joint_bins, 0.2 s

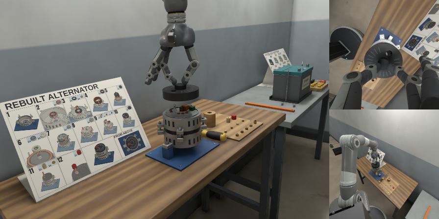R joints 24 33 -14 93 -8 64 -19, 546 -327 266, 0 0 -100, 78 -63 0, 15, tips 0 -20 176, 30 101 174, 0 19 179, -30 101 174. Torso joints 858. Base. Camera 900 428 433, -34 -88 -31, -92 38 -7

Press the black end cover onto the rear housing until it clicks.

127 131 129 129 130 124 130 0 128 128 128 128 128 128 128 128 128 128 128 128 128 128 128 128
